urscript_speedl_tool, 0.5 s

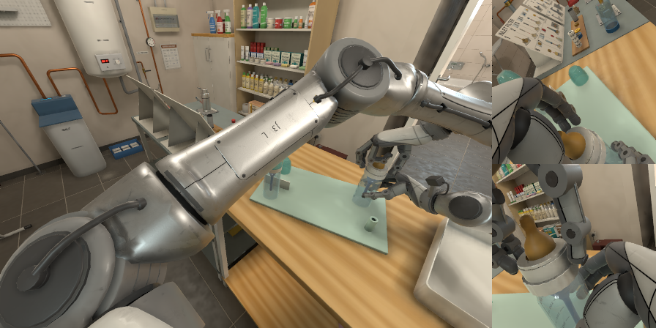R 390 421 457, -69 58 43, 52 -2 85, 47, tips 13 18 134, 25 82 135, 7 83 135, -11 79 131. L 389 336 458, 0 100 0, 86 0 -52, 58, tips 12 -13 134, 25 -88 136, 7 -88 135, -11 -44 71. Base. Camera 500, 0 58 81, 100 0 0

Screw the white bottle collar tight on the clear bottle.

speedl(in_tool([0.000, 0.000, -0.001, 0.00, 0.00, 0.00]), a=5) # right
rq_move(175) # right
set_thumb([0.000, 0.000, 0.000]) # right
set_index([0.000, 0.000, 0.000]) # right
set_middle([0.000, 0.000, 0.000]) # right
set_ring([0.000, 0.000, 0.000]) # right
speedl(in_tool([0.000, -0.002, 0.000, 0.00, 0.00, 0.22]), a=5) # left
rq_move(181) # left
set_thumb([0.005, -0.028, 0.000]) # left
set_index([0.000, 0.029, 0.000]) # left
set_middle([0.000, 0.027, 0.000]) # left
set_ring([0.000, 0.000, 0.000]) # left
set_base([0.000, 0.000, 0.000])
